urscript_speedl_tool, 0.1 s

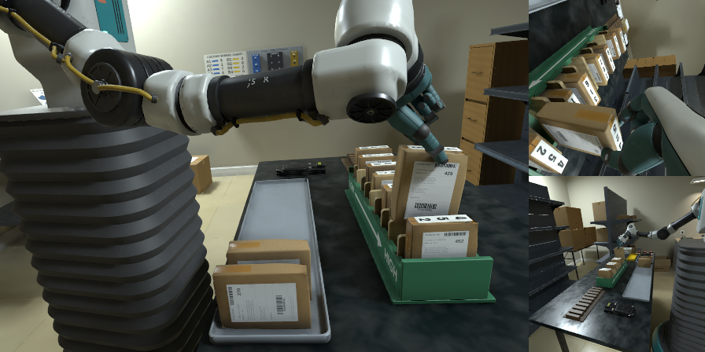R 228 133 465, 61 79 -3, 8 -2 100, 19, tips 15 23 124, 15 69 125, 6 45 63, -10 43 56, -22 42 50. Base. Camera 1093, -3 31 95, 100 9 0

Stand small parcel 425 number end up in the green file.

speedl(in_tool([0.003, -0.002, 0.012, 0.00, 0.00, 0.00]), a=5)
rq_move(246)
set_thumb([0.000, 0.000, 0.000])
set_index([0.000, 0.000, 0.000])
set_middle([0.000, 0.000, 0.000])
set_ring([0.000, 0.000, 0.000])
set_little([0.000, 0.000, 0.000])
set_base([0.000, 0.000, 0.00])
